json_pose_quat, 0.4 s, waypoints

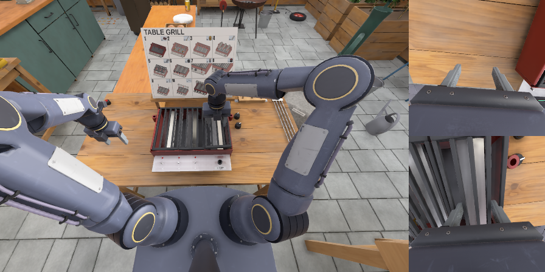R 447 -66 957, -3 -7 -100, 0 -100 7, 60. L 362 379 951, 0 0 -100, 0 -100 0, 68. Base. Camera 42 0 1503, 53 -1 -85, -2 -100 0
{"right": {"position": [0.447, -0.066, 0.957], "rotation": [0.035, 0.999, 0.001, -0.016], "gripper": 0.060}, "left": {"position": [0.362, 0.379, 0.951], "rotation": [0.001, 1.000, 0.002, 0.000], "gripper": 0.068}, "base": [0.000, 0.000, 0.000]}

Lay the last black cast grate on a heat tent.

{"right": {"position": [0.450, -0.066, 0.953], "rotation": [0.039, 0.999, 0.000, -0.009], "gripper": 0.050}, "left": {"rotation": [0.001, 1.000, 0.001, -0.001]}, "base": [0.000, 0.001, 0.000]}
